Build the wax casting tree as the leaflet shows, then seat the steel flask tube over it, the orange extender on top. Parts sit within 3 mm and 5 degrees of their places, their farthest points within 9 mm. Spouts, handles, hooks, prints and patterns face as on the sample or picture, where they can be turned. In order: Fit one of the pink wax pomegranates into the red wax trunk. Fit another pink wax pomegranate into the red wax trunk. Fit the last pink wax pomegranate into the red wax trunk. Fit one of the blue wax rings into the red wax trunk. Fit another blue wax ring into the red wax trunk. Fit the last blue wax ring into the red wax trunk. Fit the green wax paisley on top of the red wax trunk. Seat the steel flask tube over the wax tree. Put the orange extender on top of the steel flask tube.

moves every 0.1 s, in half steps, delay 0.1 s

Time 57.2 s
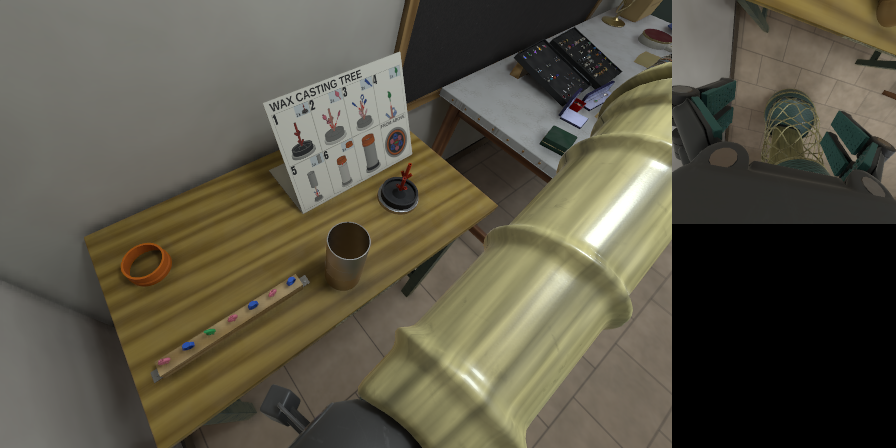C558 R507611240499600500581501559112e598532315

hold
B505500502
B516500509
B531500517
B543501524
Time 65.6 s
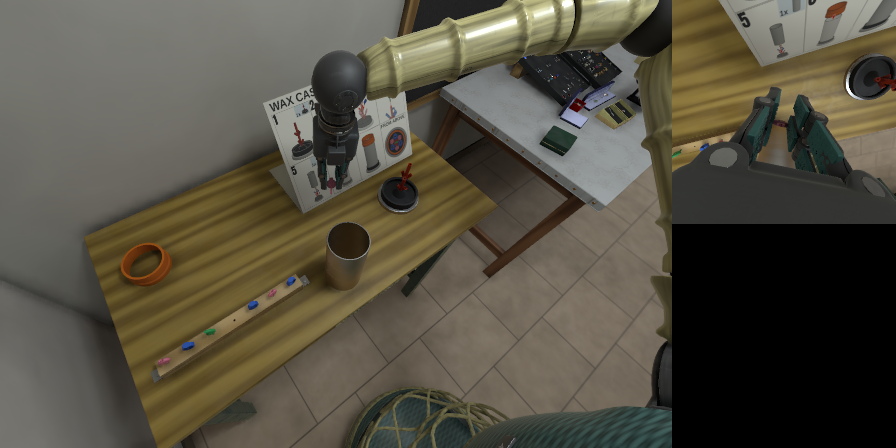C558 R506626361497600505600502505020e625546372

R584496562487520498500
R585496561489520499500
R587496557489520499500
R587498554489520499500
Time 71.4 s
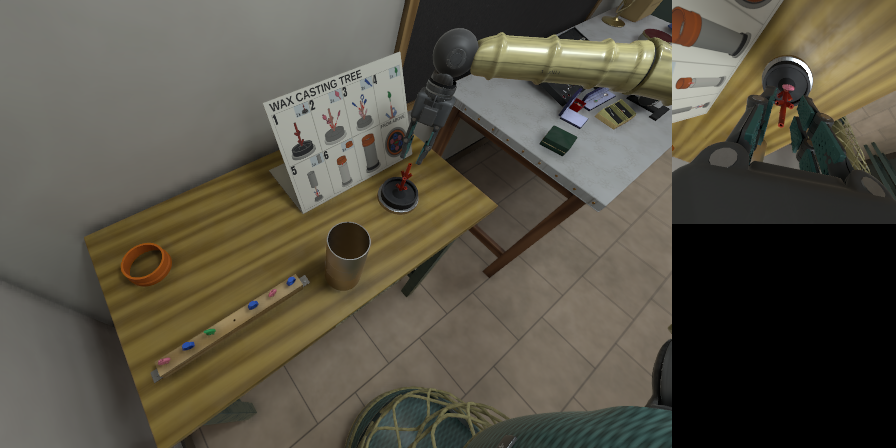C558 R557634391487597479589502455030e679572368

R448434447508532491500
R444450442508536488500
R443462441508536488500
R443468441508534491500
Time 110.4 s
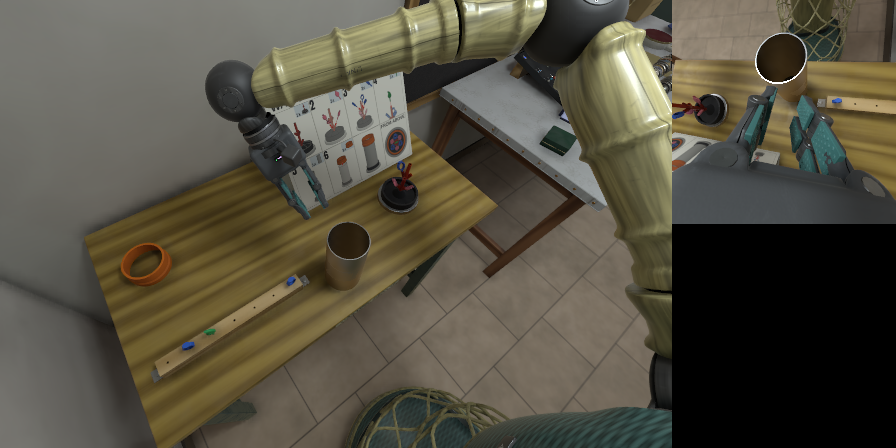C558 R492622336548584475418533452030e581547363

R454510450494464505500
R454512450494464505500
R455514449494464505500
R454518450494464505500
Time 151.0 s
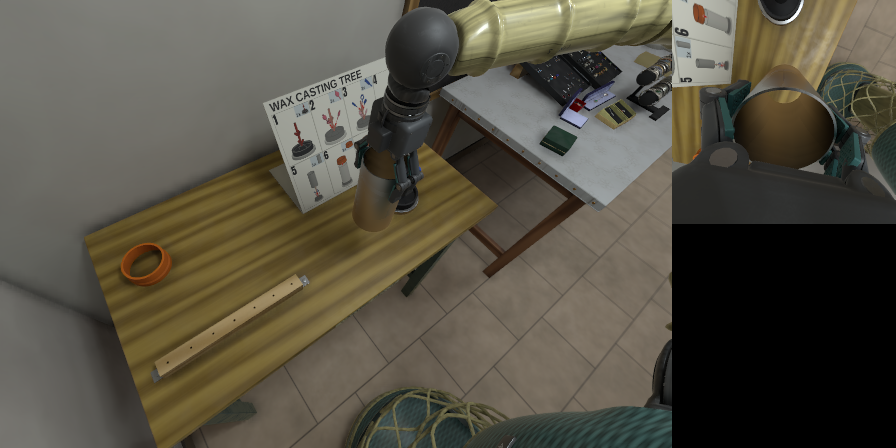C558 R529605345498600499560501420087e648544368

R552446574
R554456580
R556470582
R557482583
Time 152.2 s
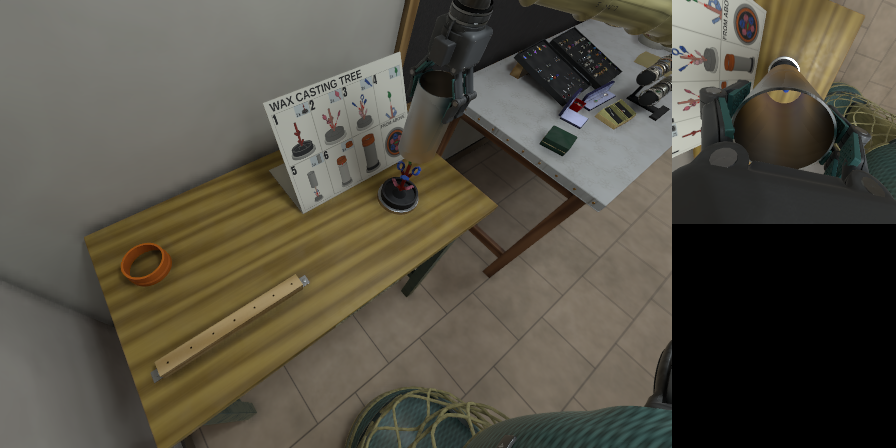C558 R555595384498600500559501420087e673556366

hold
hold
hold
R499492496
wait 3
R499510498
R496530498
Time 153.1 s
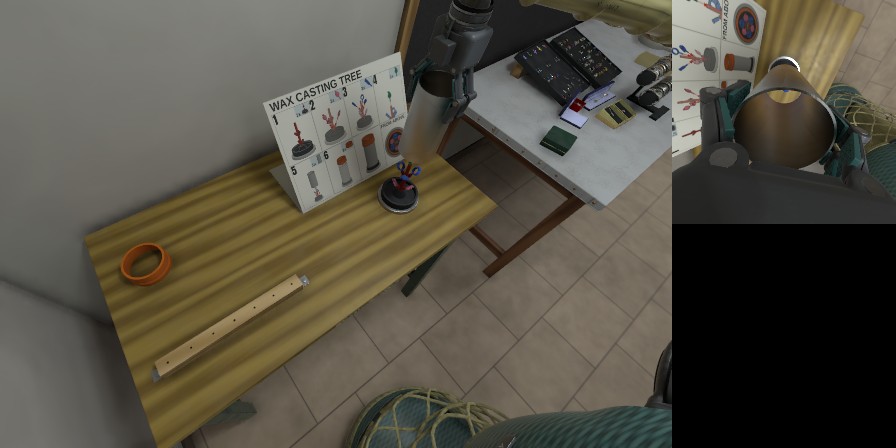C558 R555595383498600501559501420087e673556366

R496548498
R499556498
R500560497e507530508
R499560496
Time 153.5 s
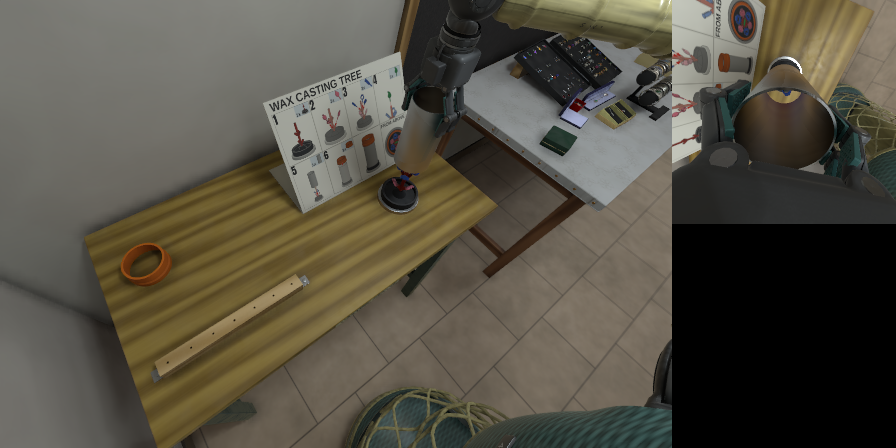C558 R555607383498600501559502419087e674561368

R497560497
R499560498
R500562497
R500558497
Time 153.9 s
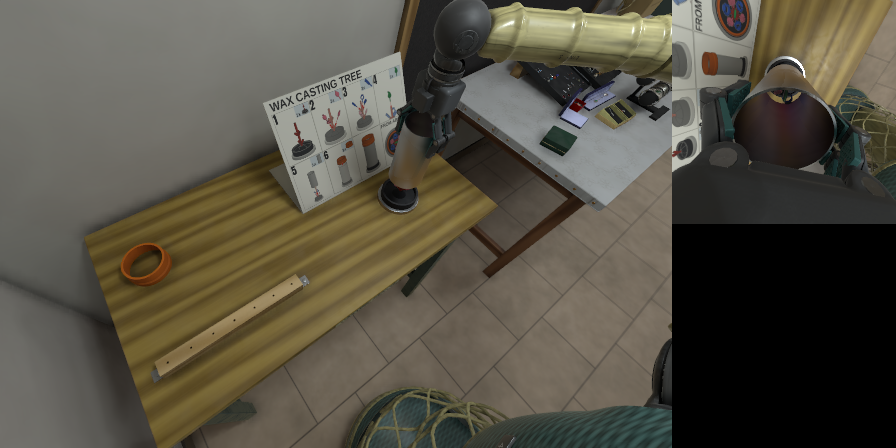C558 R554620383498600501559501419087e674565369

R500546497
R497532497
R497512497
hold
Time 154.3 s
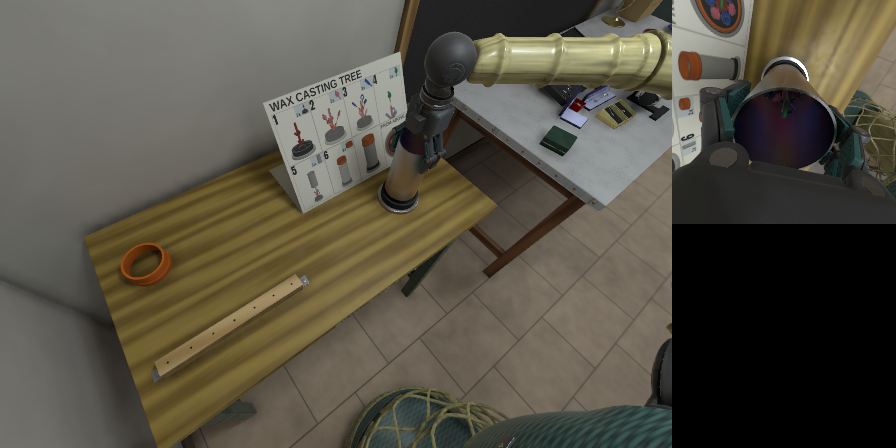C558 R554632384498600501559501419087e674568370

R500492497
hold
hold
R502500499500498500500
R503506500
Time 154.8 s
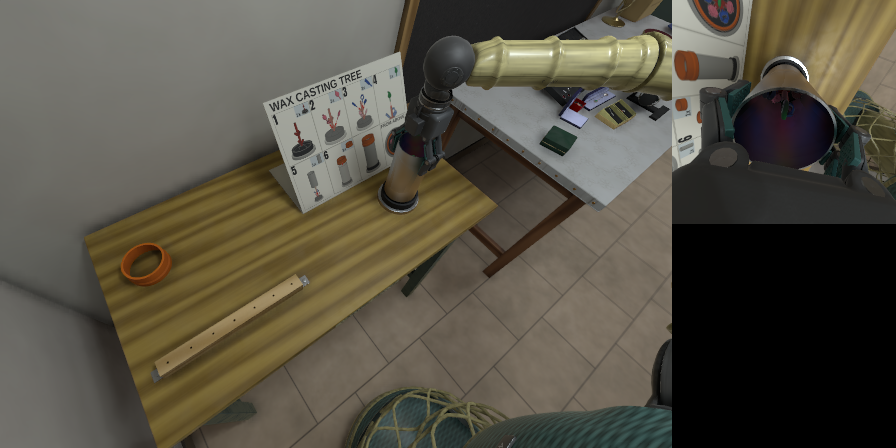C558 R554633383498600500559501420087e674568370

R503508500
R500508500
R499510498500500500500
R499516498
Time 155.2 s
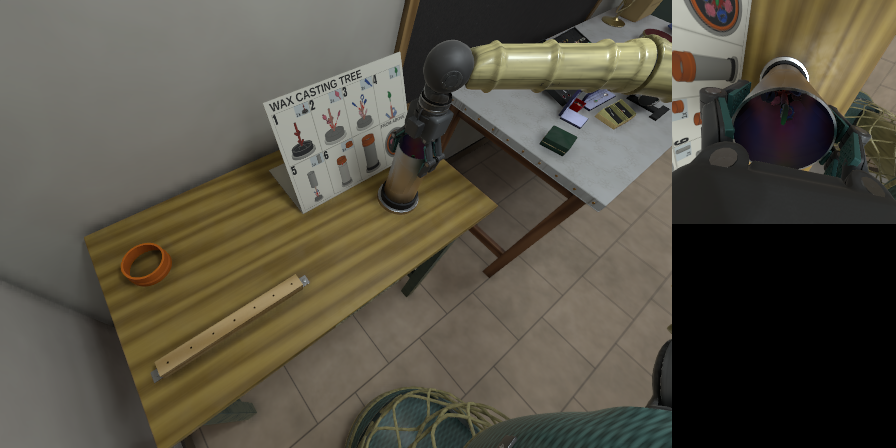C558 R555635384498600500560501420087e674569370

R499522498
R499524498
R499518498
R499516498500500500518
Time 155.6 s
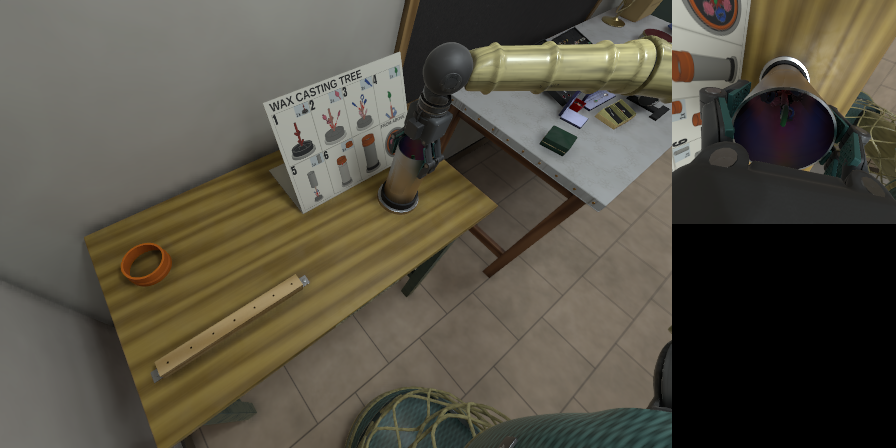C558 R555636384498600500560501420088e674569370

R499514498
R500510500
hold
R500496497500500500500
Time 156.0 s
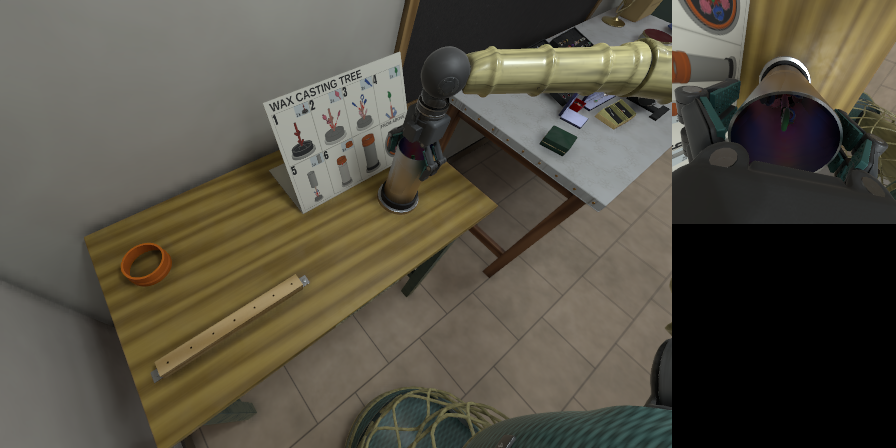C558 R555637384498600500560501420106e674569370

hold
hold
hold
hold
hold
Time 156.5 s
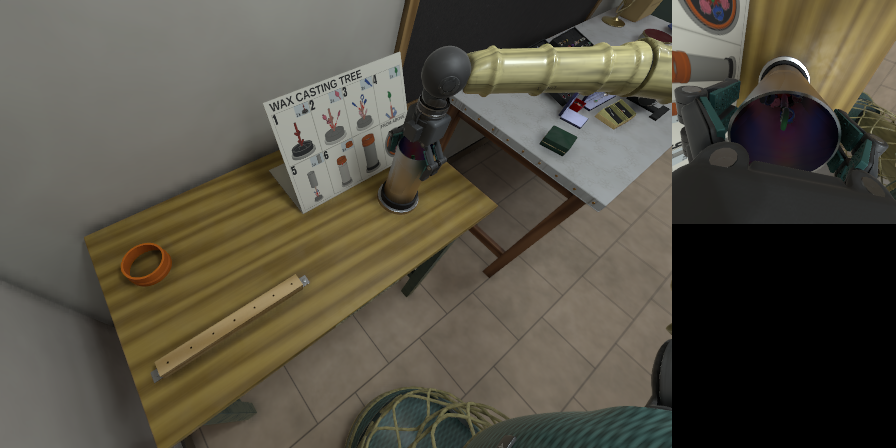C558 R555637384498600500560501420106e674569370

R499480498
R499462498
R499444498
R499438498
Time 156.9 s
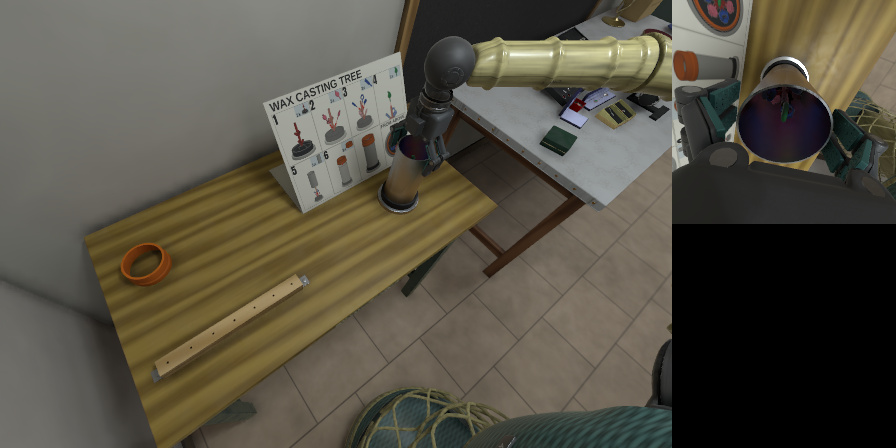C558 R555632384498600500560501420106e675568370

R497444500
R497460500
R499478498
R499492498
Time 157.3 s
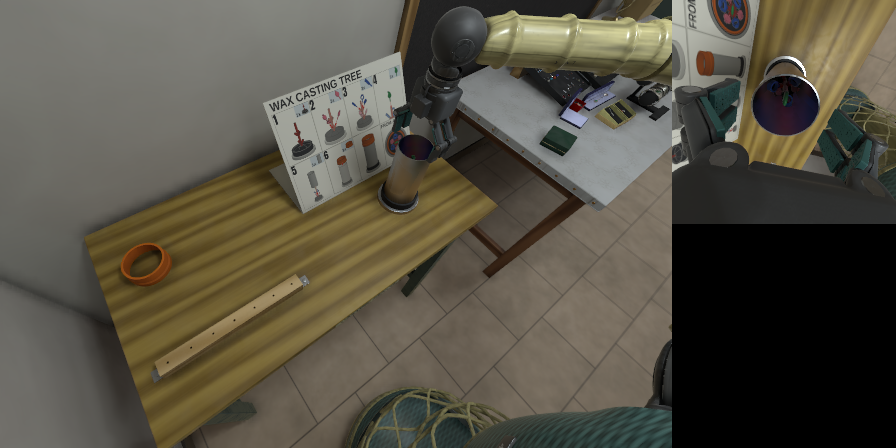C558 R554621384498600500560501420106e674564369

hold
R499500498500500500463
hold
hold
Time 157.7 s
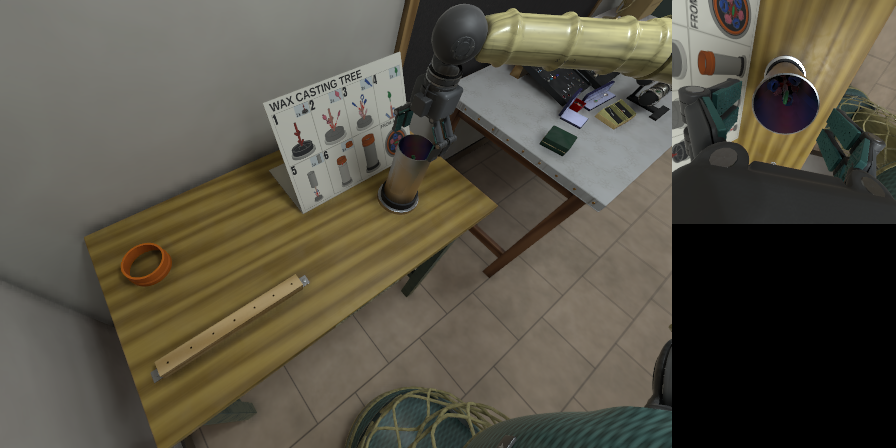C558 R554621384498600500560501420096e674564369

R500500500
hold
hold
hold
R499506498
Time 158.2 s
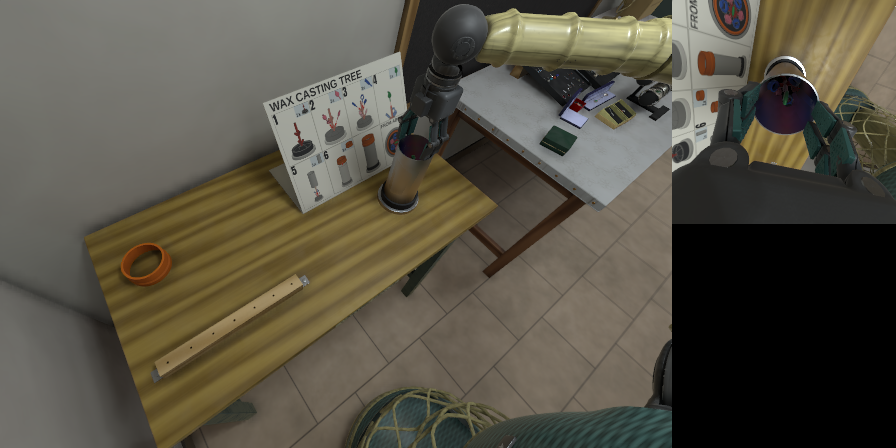C558 R554621384498600500560501420069e674564369

R499512498
R499516498
R500516497e500512503
R499524498
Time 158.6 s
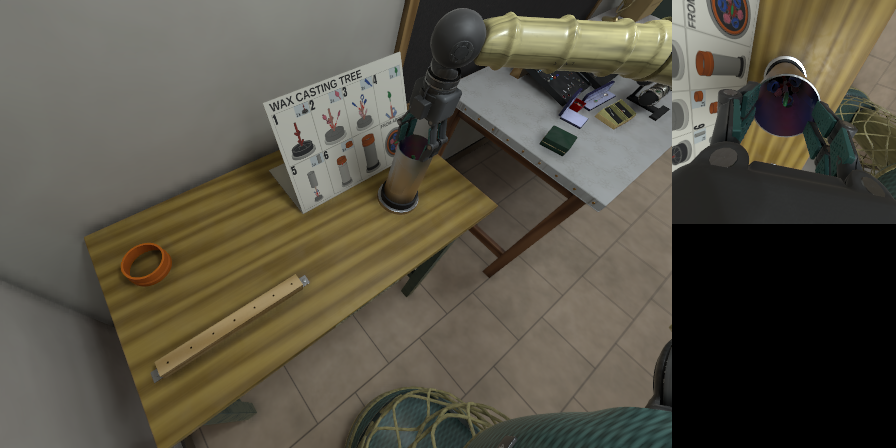C558 R554622384498600500560501420069e674564369

R500530500
R500536500
R500540500
hold
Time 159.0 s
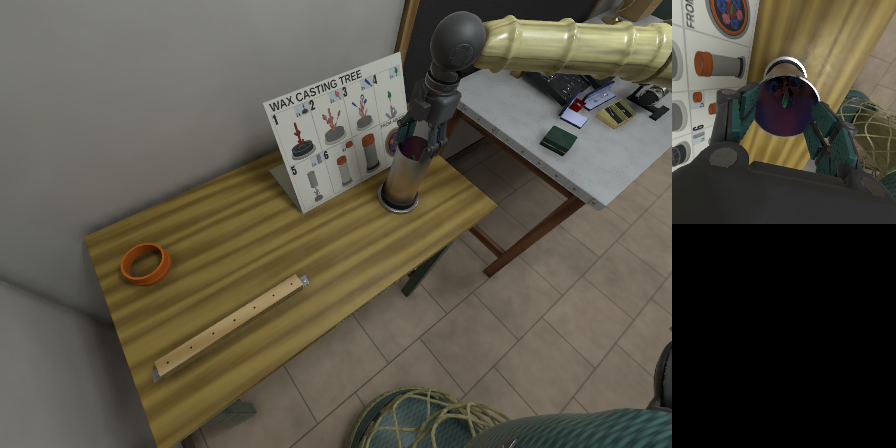C558 R554624384498600501560502420070e674566369

R499530498497500500504
R499518498
R499502498
R499488498
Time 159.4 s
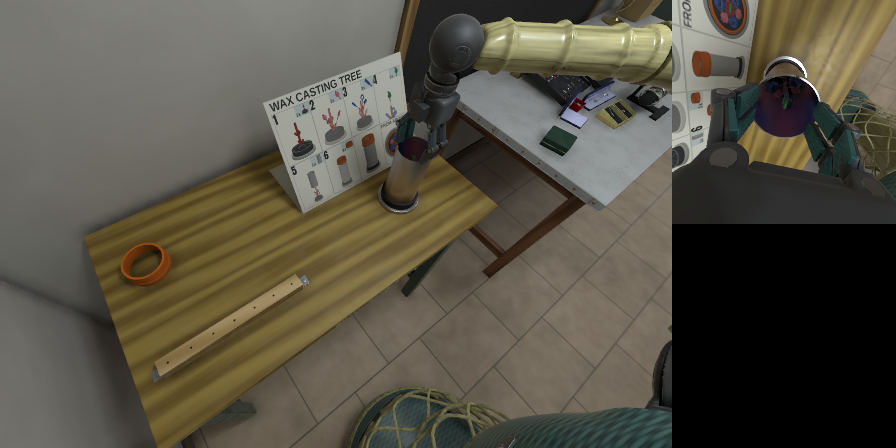C558 R554624384498600500560501420074e674566369

R499478498500500500497
R500480497
hold
hold
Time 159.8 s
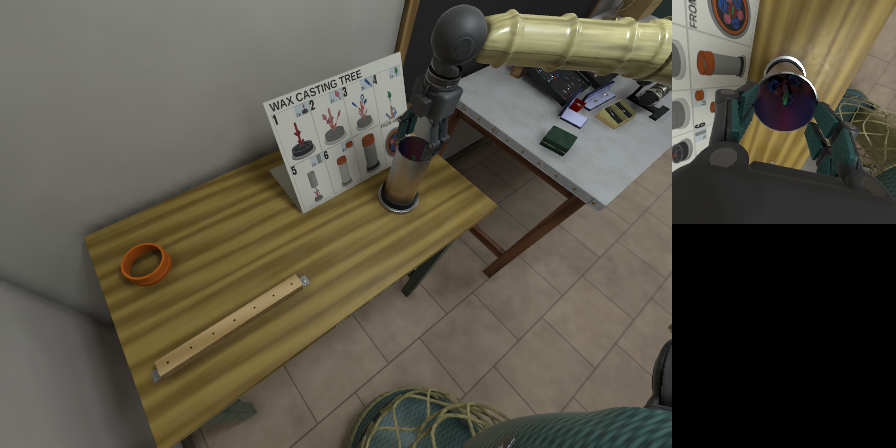C558 R554621384498600500560501420072e674565369

hold
hold
hold
R486490493500498500540
R468484488500494500500
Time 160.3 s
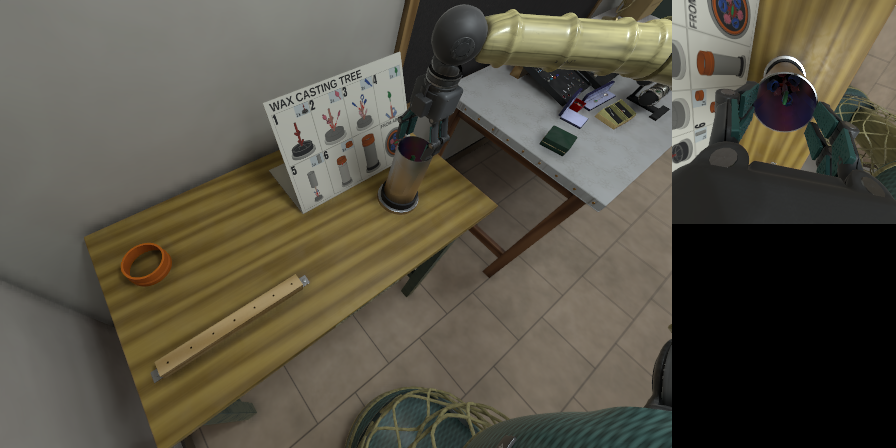C558 R554621384498600500560501420072e674565369

R441486478500490500500
R417492466500486500500
R405496461502482499500
R399498461500482500500e403472516
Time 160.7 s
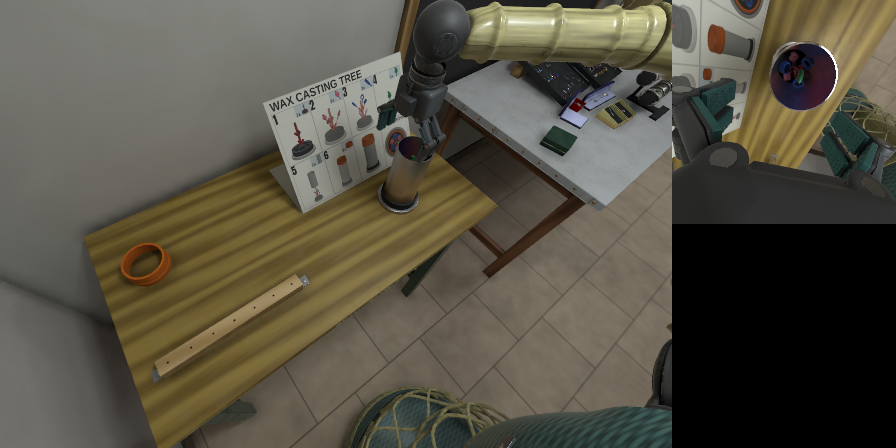C558 R540618378499600500567501426112e657556372

R399498461500482500500e403478513
R399502461501482502500
R398502459501482502500
R398500459498482501500
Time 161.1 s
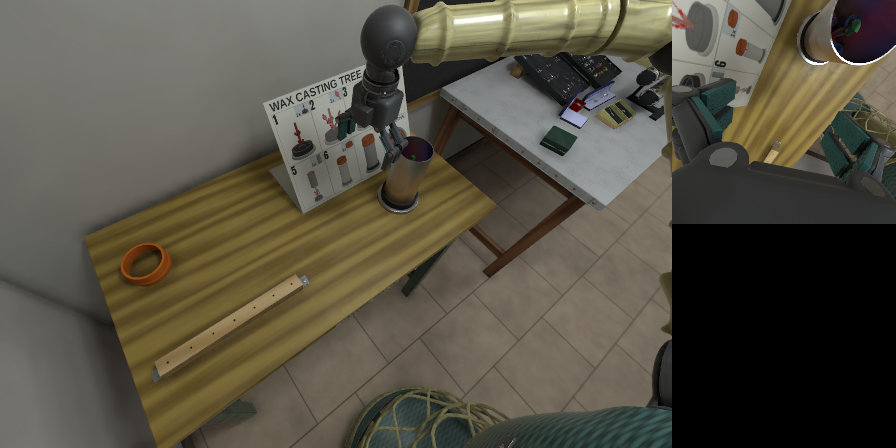C558 R521618371499600500575501434112e641552373

R399500461498482501500
R399504461501482502500
R399506461501482502500
R400510462501482502500
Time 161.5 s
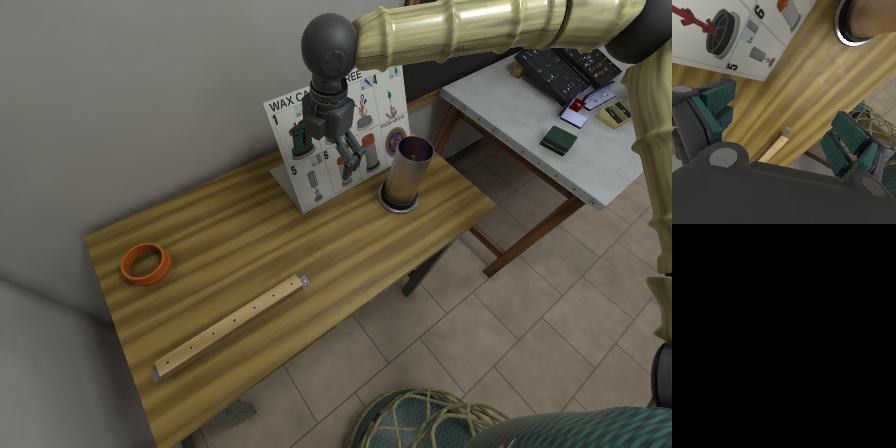C558 R496619361499600500585500447112e612548372

R400514462501482502500
R400520462498480501500
R400524462498480501500
R403530462501482502500
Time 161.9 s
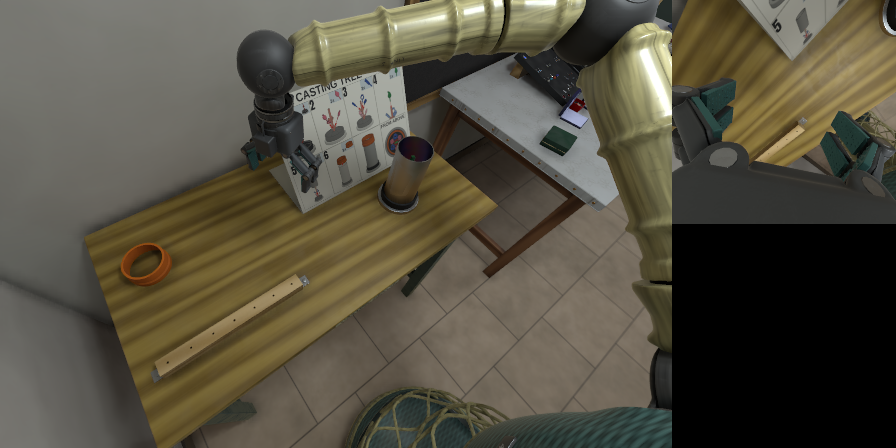C558 R474622353500600499591500460112e589550368

R406532463501482502500
R407536464501482502500
R409542466501482502500
R409544466501482502500
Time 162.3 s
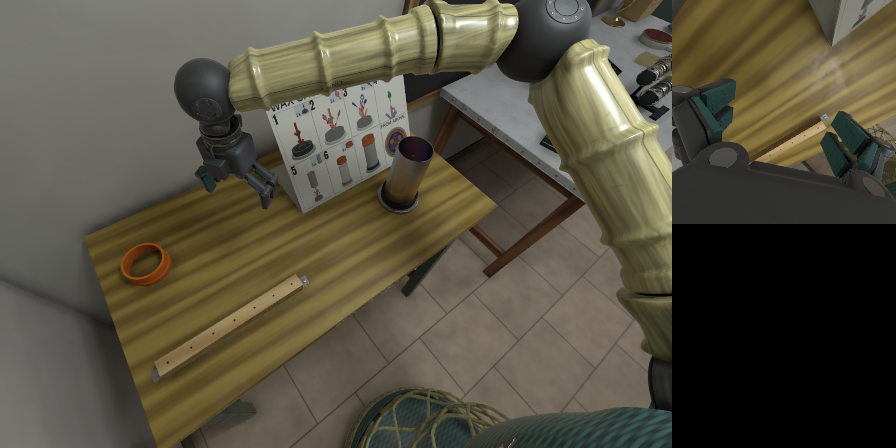C558 R453630345500600499596500473112e568556361

R409546466501482502500
R409546466500482503500
R409546466500482503500
R410548467501482502500
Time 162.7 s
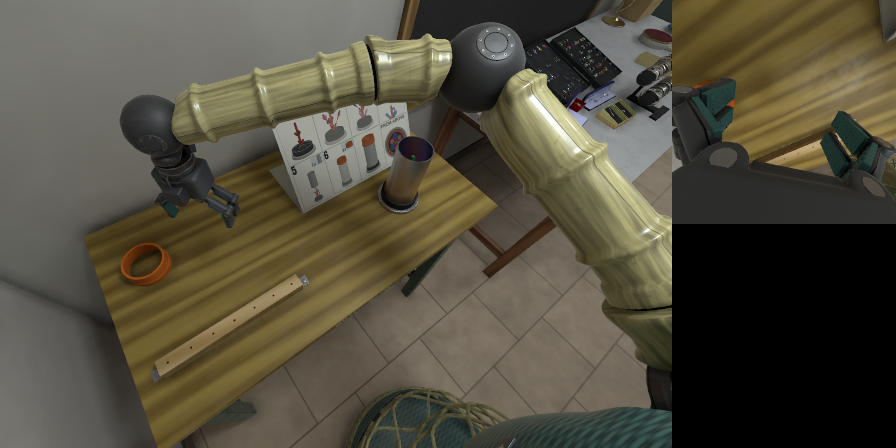C558 R433640337500600499599500486112e548566351

R409548466501482502500
R410546467501482502500
R413546467501482502500
R417546469503484503500
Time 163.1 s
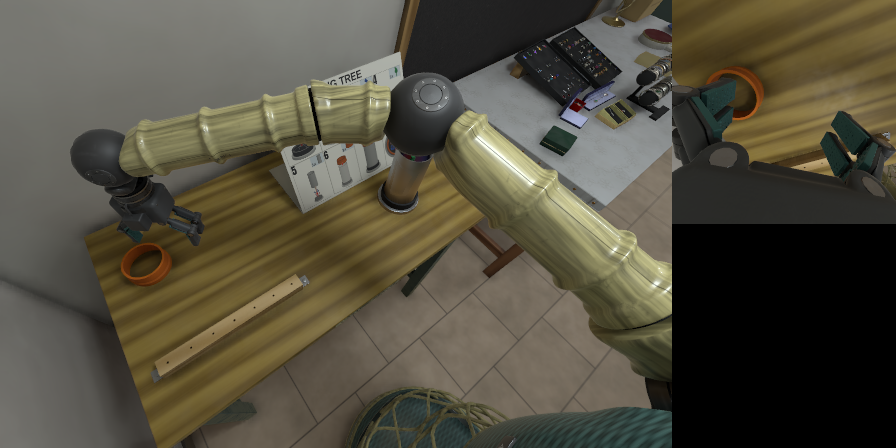C558 R413650329501600499600499500112e529577336

R425542472503486503500
R439536479501488502500
R460534487501492502500
R476532494501494502500
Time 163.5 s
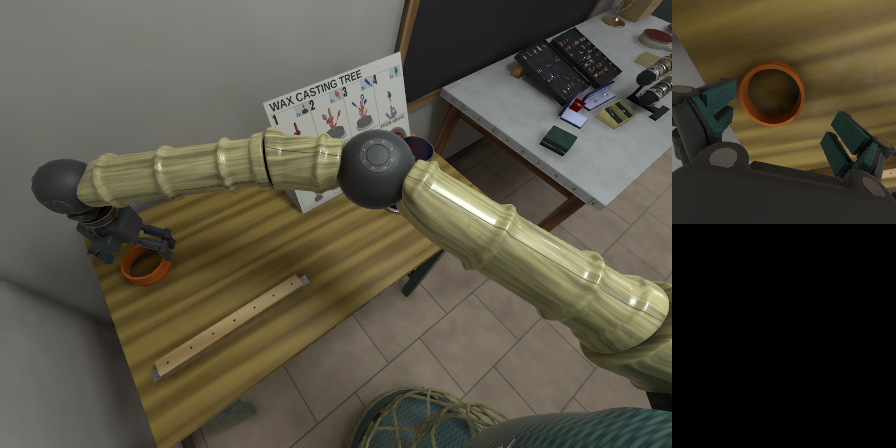C558 R399658324500600499600500509112e518586324

R490518501
hold
R500498500
hold
